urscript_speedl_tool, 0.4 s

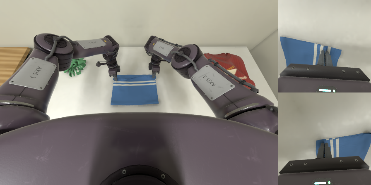R 113 685 438, 0 97 -24, 5 -24 -97, 2. L -177 683 413, 1 97 -24, -5 24 97, 2. Base. Head 0 66. Camera 1508, 0 92 40, 100 0 0

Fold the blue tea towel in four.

speedl(in_tool([0.002, -0.009, 0.000, 0.08, 0.01, 0.00]), a=5) # right
rq_move(255) # right
speedl(in_tool([0.000, 0.021, -0.004, 0.00, 0.00, 0.00]), a=5) # left
rq_move(255) # left
set_base([0.000, 0.000, 0.000])
set_head([0.00, 0.00])
